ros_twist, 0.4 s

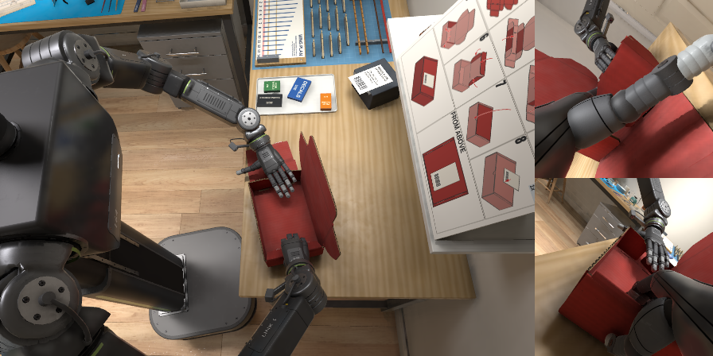R 409 -100 832, -4 13 -99, 0 99 13, 31, tips 13 20 104, 17 62 105, 3 64 105, -10 69 102, -23 62 92. L 419 131 801, 28 -34 -90, -17 90 -40, 81, tips 102 -1 26, 20 -122 80, 4 -126 89, -15 -122 82, -34 -103 71. Base. Camera 409 -300 1723, -2 44 -90, 98 -16 -10

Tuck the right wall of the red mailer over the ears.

right_twist: {linear: {x: -0.005, y: -0.016, z: -0.010}, angular: {x: -0.13, y: 0.07, z: 0.06}}
right_gripper: {position: 0.005}
right_thumb: {thumb_x: -0.001, thumb_y: 0.019, thumb_z: -0.003}
right_index: {index_x: 0.000, index_y: -0.018, index_z: -0.003}
right_middle: {middle_x: 0.000, middle_y: -0.013, middle_z: 0.000}
right_ring: {ring_x: 0.000, ring_y: -0.008, ring_z: -0.002}
right_little: {little_x: 0.000, little_y: -0.011, little_z: 0.000}
left_twist: {linear: {x: 0.000, y: 0.000, z: 0.000}, angular: {x: 0.00, y: 0.00, z: 0.00}}
left_gripper: {position: 0.081}
left_thumb: {thumb_x: 0.000, thumb_y: 0.000, thumb_z: 0.000}
left_index: {index_x: 0.004, index_y: 0.002, index_z: 0.004}
left_middle: {middle_x: 0.000, middle_y: 0.000, middle_z: 0.000}
left_ring: {ring_x: 0.000, ring_y: 0.000, ring_z: 0.000}
left_little: {little_x: 0.000, little_y: 0.001, little_z: 0.003}
cmd_vel: {linear: {x: 0.000, y: 0.000}, angular: {z: 0.000}}
